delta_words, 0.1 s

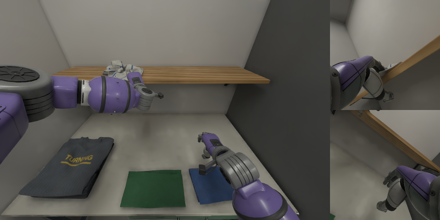R 172 430 321, 0 92 39, 0 -39 92, 53, tips 15 12 124, 21 81 125, 4 81 126, -13 82 122. L -160 219 574, -36 54 76, 23 84 -49, 59, tips 15 -11 125, 21 -84 125, 4 -87 125, -13 -83 122. Base. Head 0 34. Camera 1452, 0 56 83, 100 0 0

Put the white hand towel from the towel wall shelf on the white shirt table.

R right 0 open 1t500500500i500500500m500500500r500500500 L right 2 up 2 near 5 close 5t500499500i500504500m500505500r500503500 B500500500 E500500
